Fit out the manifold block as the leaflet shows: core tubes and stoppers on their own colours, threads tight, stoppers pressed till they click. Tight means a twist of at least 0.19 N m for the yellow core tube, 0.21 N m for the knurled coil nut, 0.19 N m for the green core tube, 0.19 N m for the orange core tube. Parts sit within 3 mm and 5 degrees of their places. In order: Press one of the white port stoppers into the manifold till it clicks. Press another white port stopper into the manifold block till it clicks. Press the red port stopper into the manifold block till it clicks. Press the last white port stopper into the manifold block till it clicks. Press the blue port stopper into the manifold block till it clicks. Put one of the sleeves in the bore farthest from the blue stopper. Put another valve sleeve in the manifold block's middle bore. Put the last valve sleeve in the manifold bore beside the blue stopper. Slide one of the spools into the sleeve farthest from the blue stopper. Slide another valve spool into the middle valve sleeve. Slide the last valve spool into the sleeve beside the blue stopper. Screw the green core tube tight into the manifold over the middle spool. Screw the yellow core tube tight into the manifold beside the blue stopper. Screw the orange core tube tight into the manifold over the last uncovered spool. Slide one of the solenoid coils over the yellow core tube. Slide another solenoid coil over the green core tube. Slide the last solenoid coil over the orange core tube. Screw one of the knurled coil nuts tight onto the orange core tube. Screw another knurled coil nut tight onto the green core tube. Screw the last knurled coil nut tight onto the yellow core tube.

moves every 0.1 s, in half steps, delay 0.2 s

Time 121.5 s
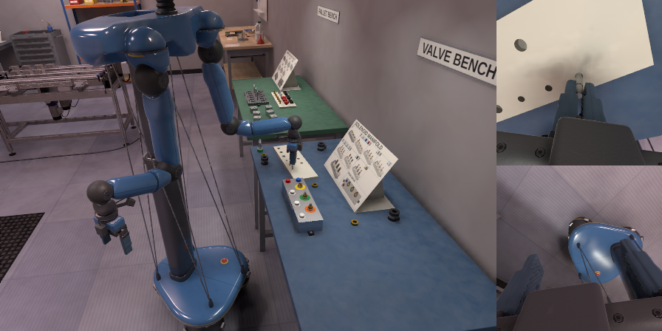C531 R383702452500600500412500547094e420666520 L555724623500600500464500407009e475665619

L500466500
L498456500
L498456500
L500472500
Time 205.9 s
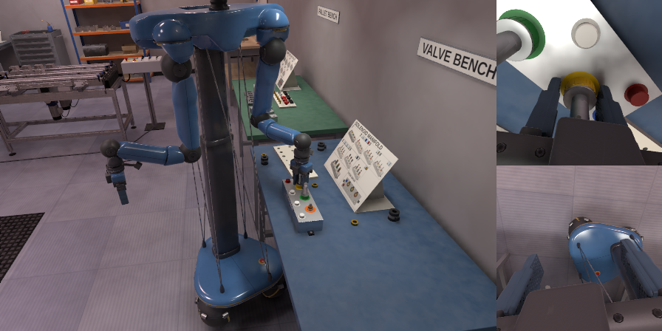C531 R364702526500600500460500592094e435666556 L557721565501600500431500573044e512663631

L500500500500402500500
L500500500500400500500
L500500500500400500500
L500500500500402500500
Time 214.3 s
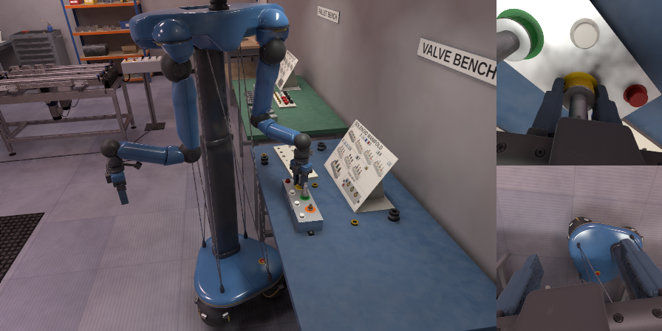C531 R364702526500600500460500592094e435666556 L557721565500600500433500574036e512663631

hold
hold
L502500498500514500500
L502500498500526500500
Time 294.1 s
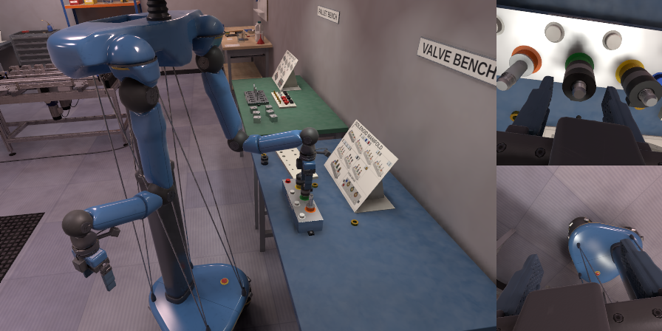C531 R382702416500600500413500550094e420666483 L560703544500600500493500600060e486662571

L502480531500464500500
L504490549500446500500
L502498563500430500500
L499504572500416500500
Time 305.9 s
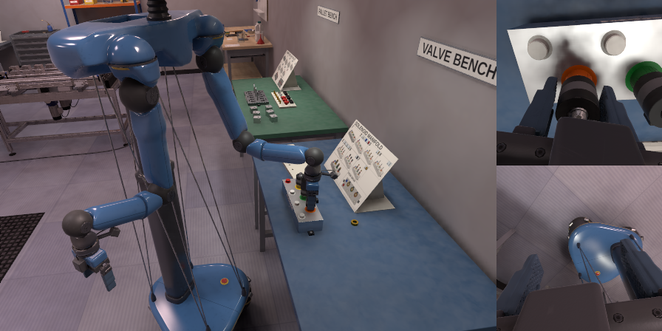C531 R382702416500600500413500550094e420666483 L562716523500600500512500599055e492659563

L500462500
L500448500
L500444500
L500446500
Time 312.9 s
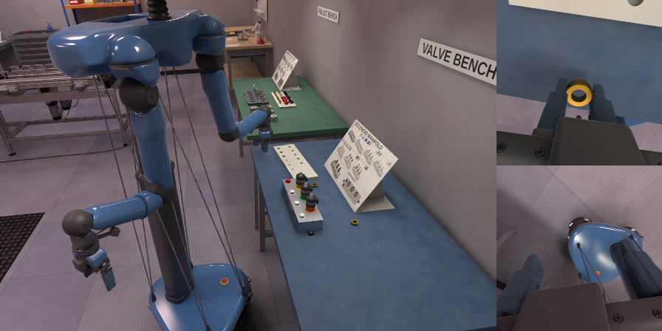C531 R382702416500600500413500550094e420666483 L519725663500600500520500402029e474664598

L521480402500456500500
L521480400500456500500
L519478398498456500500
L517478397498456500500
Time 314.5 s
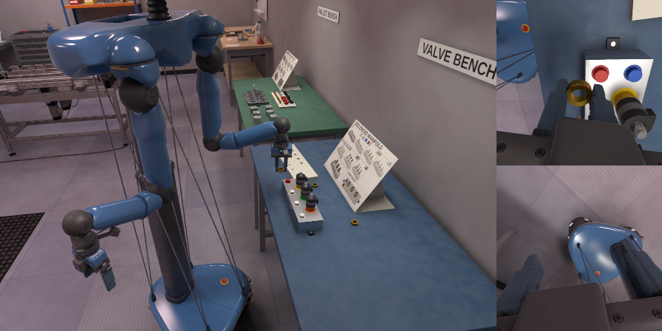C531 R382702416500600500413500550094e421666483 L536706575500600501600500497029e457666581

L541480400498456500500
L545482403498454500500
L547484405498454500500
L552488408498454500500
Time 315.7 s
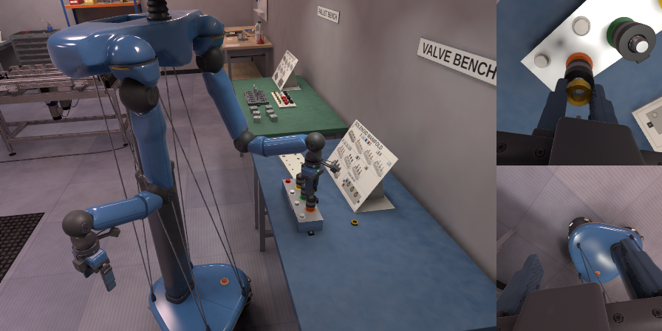C531 R382702416500600500413500550094e421666483 L562701523500600500566500575029e494659562

hold
L500502500
L500504500
L500510500
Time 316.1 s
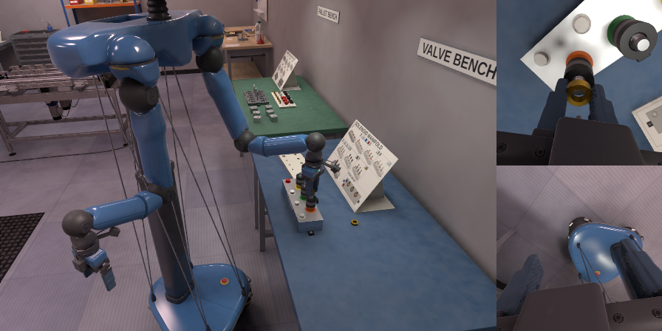C531 R382702416500600500413500550094e420666483 L562701524500600500566500575029e494658562

L500514502
L500512502
L498510500
L500508500
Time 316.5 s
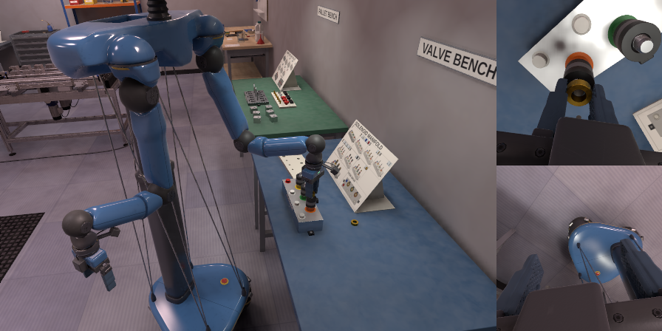C531 R382702416500600500413500550094e421666483 L562703524500600500567500575029e494659562

L500508500500506500500
L500504500500542500500
L500504500500582500500
L500504500500600500500
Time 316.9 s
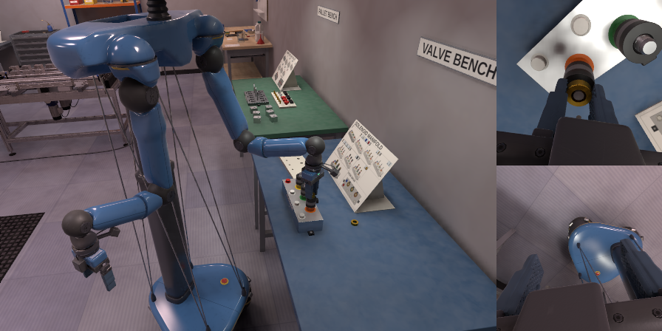C531 R382702416500600500413500550094e421666483 L562705524500600500571500570029e493659563

L500502500500604500500
L500502500500604500500
L500502500500604500500
L498502500500604500500
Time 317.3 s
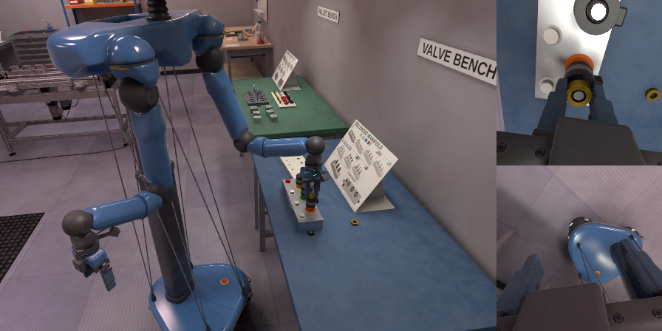C531 R382702416500600500413500550094e420666483 L562705524500600499600500504029e493659563

L498502500500604500500
L498502500500604500500
L498502500500604500500
L498502500500604500500
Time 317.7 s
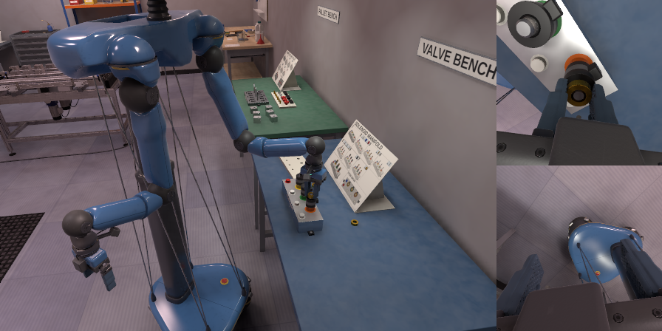C531 R382702416500600500413500550094e421666483 L562705524500600499573500432029e494659563

L498502502500602500500
L498502502500602500500
L498502502500604500500
L498502502502604500500
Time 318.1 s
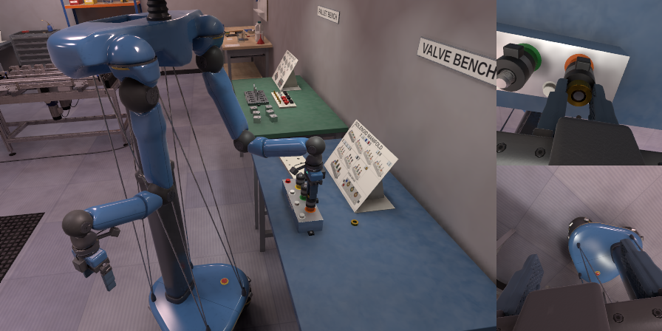C531 R382702416500600500413500550094e421666483 L562705523500600499504499400029e494659563

L498502502502602500500
L498502502500602502500
L498502502500602502500
L500502500500602500500
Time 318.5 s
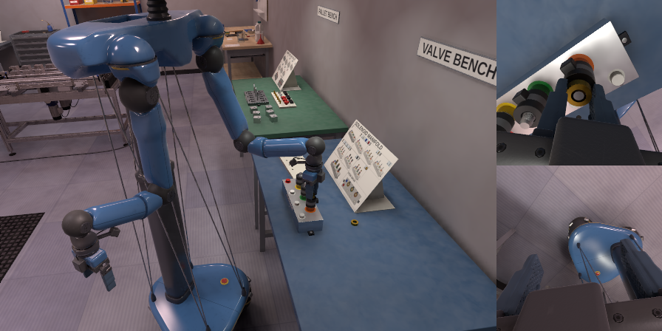C531 R382702416500600500413500550094e421666483 L562705523500600500432500427029e494659562

L500502500502602500500
L500502500500602500500
L500500500500604500500
L498500500500602500500
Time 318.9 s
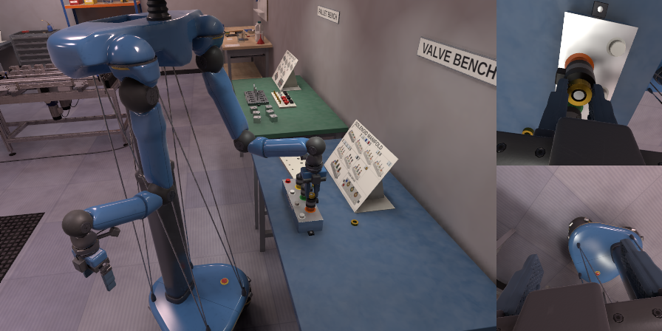C531 R382702416500600500413500550094e420666483 L562705524500600500400500496027e494658562

L498500500500602500500
L498500500500602500500
L498500500500602500500
L498500500500604500500
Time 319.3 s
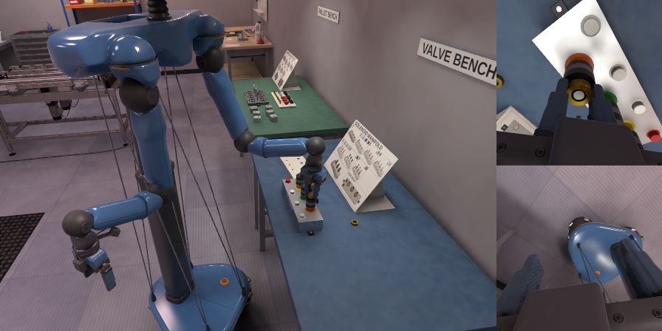C531 R382702416500600500413500550094e421666483 L562705524500600500427500568027e494659562

L498500502500602500500
L498500502500602500500
L498500502500596500500
L498500502500560500500
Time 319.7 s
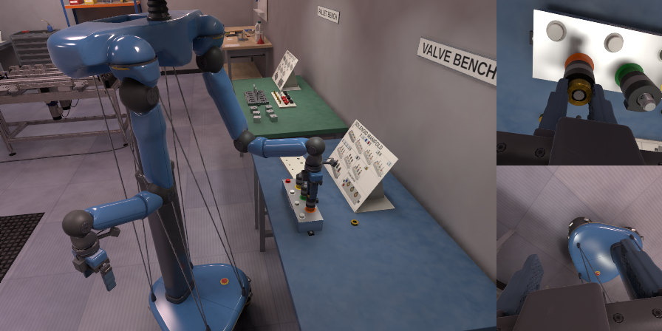C531 R382702416500600500413500550094e421666483 L563705523500600500496500600027e494659562

hold
hold
hold
L498500502500500500514
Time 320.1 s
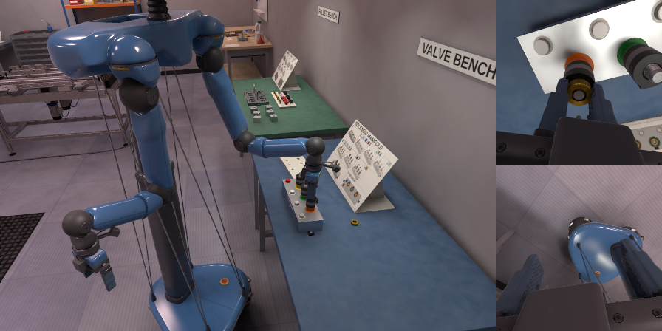C531 R382702416500600500413500550094e421666483 L562705523501600500532500595027e493659562

L498500502500500500511
hold
hold
hold
hold
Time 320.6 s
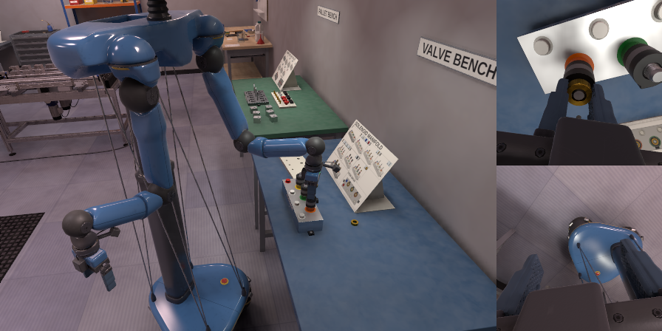C531 R382702416500600500413500550094e421666483 L562705523500600500533500594031e493659562

L500500500500474500500
L500500500500430500500
L500498500500402500500
L500498500500394500500
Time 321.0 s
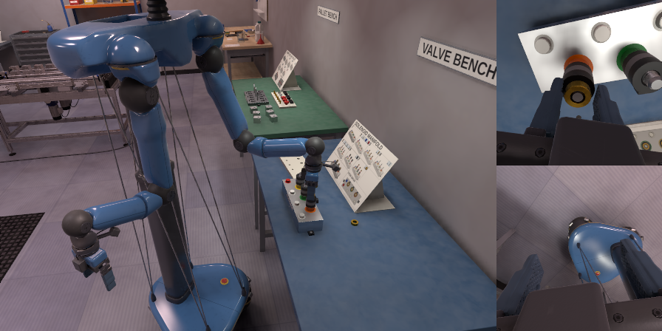C531 R382702416500600500413500550094e420666483 L562705524500600500518500598038e493659563

L500500500500392500500
L500500500500392500500
L500500500500394500500
L500500500500392500500
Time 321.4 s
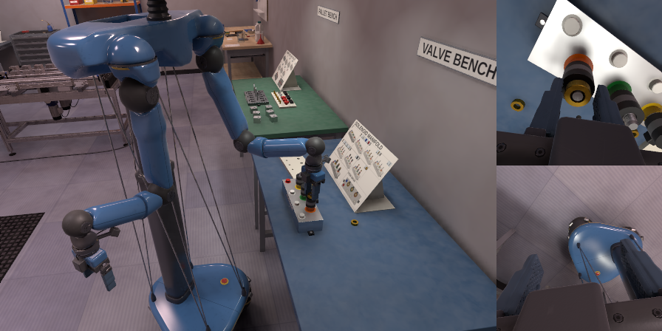C531 R382702416500600500413500550094e420666483 L562705524500600500441500580038e493659563

L500500500500392500500
L500498500500394500500
L500498500500394500500
L500500500500392500500
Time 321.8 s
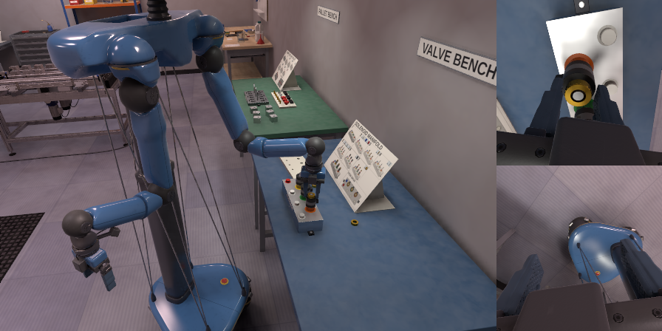C531 R382702416500600500413500550094e421666483 L562705524500600500401500512038e494659562

L500500500500392500500
L500500500500392500500
L500500500500394500500
L500500500500392500500
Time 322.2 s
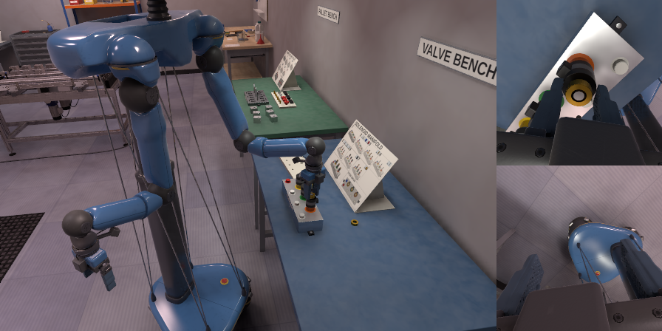C531 R382702416500600500413500550094e421666483 L562705524500600500424500435038e494659562

L500500500500392500500
L498500500500394500500
L498498500500392500500
L500498500498392500500
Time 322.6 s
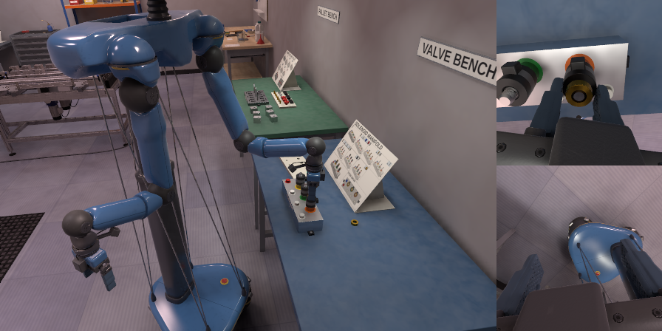C531 R382702416500600500413500550094e421666483 L562705523500600500496500400038e494659562

L500500500498394500500
L500500502500394500500
L500500502500392500500
L500500500500392500500
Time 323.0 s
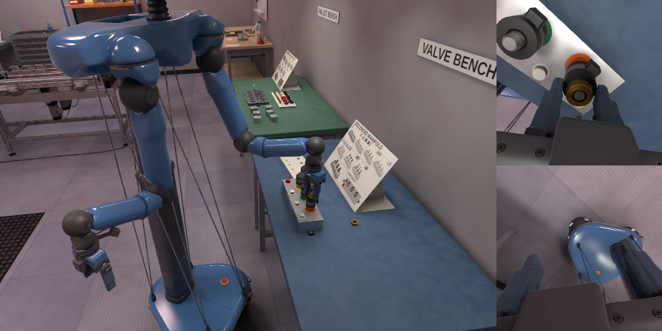C531 R382702416500600500413500550094e420666483 L562705523500600499571500429038e493659563

L500500500500394500500
L500498500500394500500
L500498500500408500500
L500498500500436500500
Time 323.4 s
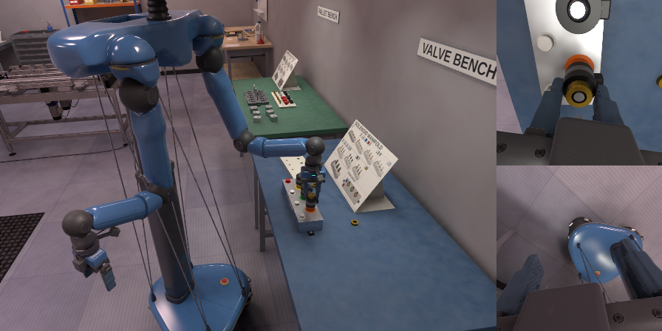C531 R382702416500600500413500550094e420666483 L562705524500600500600500503038e493659563

L500498500500464500500
hold
hold
L500500500500500500500
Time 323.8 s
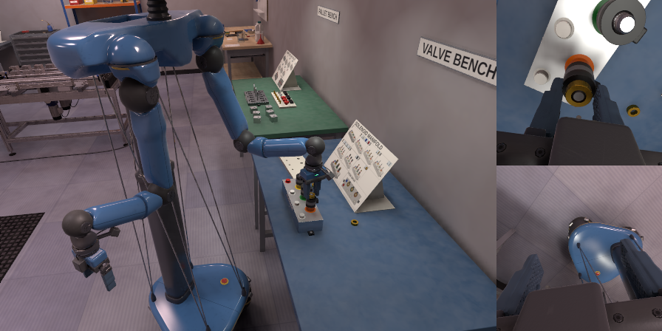C531 R382702416500600500413500550094e420666483 L562705524500600500590500544038e493659563

hold
hold
L500500500500500500462
hold
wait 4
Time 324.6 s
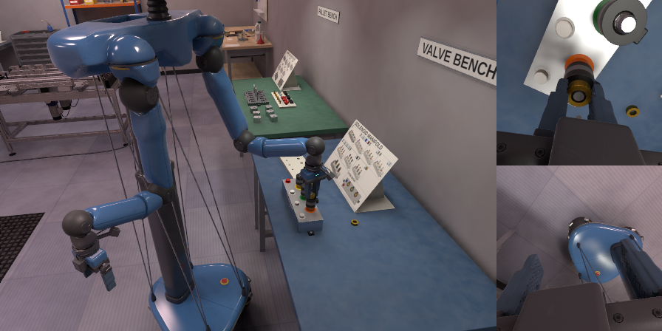C531 R382702416500600500413500550094e420666483 L562705524500600500590500545027e493659563

L500498500500524500500
L500498500500566500500
L500498500500594500500
L500498500500602500500
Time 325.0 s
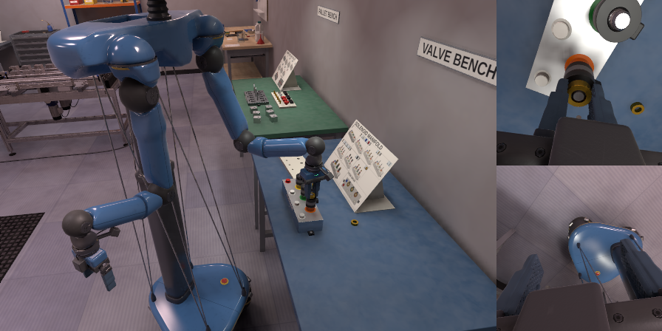C531 R382702416500600500413500550094e420666483 L562705524500600500595500531027e493659563

L498498500500602500500
L498498500500602500500
L498498500500602500500
L498498500500604500500
